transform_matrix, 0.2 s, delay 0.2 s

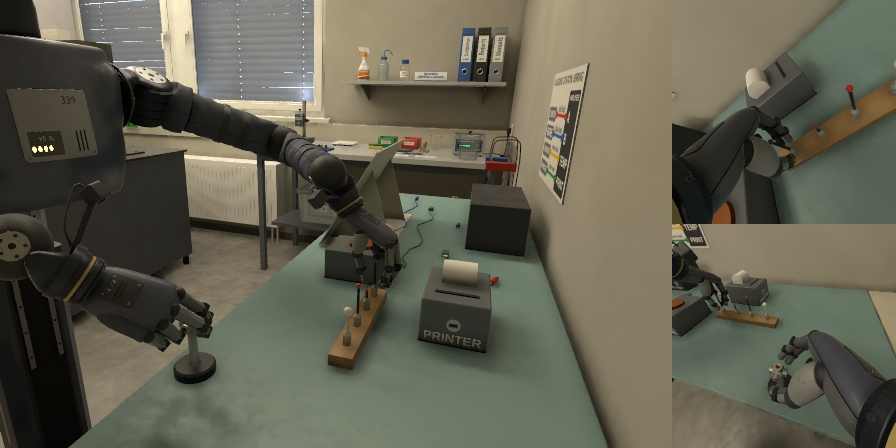R 440 -62 937, -8 62 -78, 99 12 0, 43, tips 15 18 124, 24 76 125, 7 75 125, -10 40 66, -22 39 59. L 602 265 907, 0 0 -100, -99 -12 0, 17, tips 15 -30 124, 24 -62 125, 7 -63 125, -10 -40 66, -21 -39 59. Camera 853 -439 1244, -41 86 -29, 90 44 2
right matrix: -0.096 0.992 -0.079 0.440 0.775 0.124 0.620 -0.062 0.625 -0.002 -0.781 0.937; gripper: 0.043; thumb: 0.015 0.018 0.124; index: 0.024 0.076 0.125; middle: 0.007 0.075 0.125; ring: -0.010 0.040 0.066; little: -0.022 0.039 0.059
left matrix: 0.122 -0.992 -0.001 0.602 -0.992 -0.122 0.000 0.265 0.000 0.001 -1.000 0.907; gripper: 0.017; thumb: 0.015 -0.030 0.124; index: 0.024 -0.062 0.125; middle: 0.007 -0.063 0.125; ring: -0.010 -0.040 0.066; little: -0.021 -0.039 0.059

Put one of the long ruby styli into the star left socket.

right matrix: -0.095 0.992 -0.079 0.440 0.775 0.124 0.620 -0.060 0.625 -0.002 -0.781 0.934; gripper: 0.042; index: 0.024 0.076 0.126; little: -0.021 0.039 0.059
left matrix: 0.123 -0.992 0.002 0.602 -0.992 -0.123 0.000 0.265 0.000 -0.002 -1.000 0.887; gripper: 0.002; thumb: 0.015 -0.039 0.124; index: 0.024 -0.054 0.126; middle: 0.007 -0.055 0.125; ring: -0.010 -0.040 0.067; little: -0.021 -0.039 0.060
